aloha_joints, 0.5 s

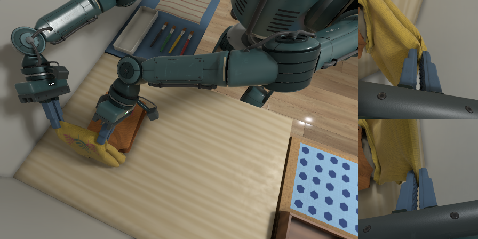R joints 80 29 -67 38 -73 62 -126, 723 -222 209, 46 59 -67, 63 32 71, 5. L joints 102 -13 -119 54 -112 57 11, 664 -93 211, 75 1 -66, 62 31 72, 6. Torso joints 398. Base. Camera 631 146 684, -29 -25 -93, -68 74 1
[1.784, -0.221, -2.072, 0.941, -1.957, 0.989, 0.186, 0.06, 1.397, 0.503, -1.167, 0.671, -1.276, 1.074, -2.196, 0.05, 0.398, 0.000, 0.000, 0.000]

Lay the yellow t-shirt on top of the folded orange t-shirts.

[1.768, -0.235, -2.084, 1.020, -1.986, 1.014, 0.298, 0.05, 1.328, 0.623, -1.183, 0.865, -1.289, 1.045, -2.130, 0.00, 0.398, 0.000, 0.000, 0.000]
